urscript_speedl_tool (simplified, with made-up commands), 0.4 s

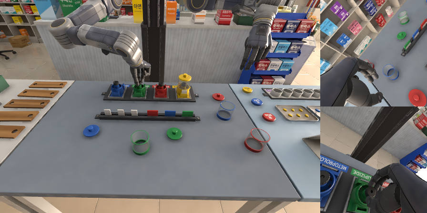R -97 368 626, -1 100 0, 24 0 97, 18, tips 15 31 124, 24 65 125, 6 63 124, -10 40 63, -21 39 56. L 336 242 558, 0 100 0, 36 0 93, 29, tips 15 -25 125, 23 -69 126, 6 -69 125, -10 -40 66, -21 -39 60. Base. Camera 445, 1 64 77, 100 -2 0

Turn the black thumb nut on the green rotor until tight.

right: speedl(in_tool([0.004, 0.000, 0.004, -0.02, -0.01, 1.62]), a=5)
right: rq_move(248)
right: set_thumb([0.004, 0.018, -0.007])
right: set_index([-0.003, -0.012, -0.002])
right: set_middle([0.000, -0.010, -0.004])
right: set_ring([0.000, 0.000, -0.007])
right: set_little([-0.001, -0.001, -0.004])
left: speedl(in_tool([0.000, 0.000, 0.000, 0.00, 0.00, 0.00]), a=5)
left: rq_move(177)
left: set_thumb([0.000, 0.000, 0.000])
left: set_index([0.000, 0.000, 0.000])
left: set_middle([0.000, 0.000, 0.000])
left: set_ring([0.000, 0.000, 0.000])
left: set_little([0.000, 0.000, 0.000])
set_base([0.000, 0.000, 0.000])
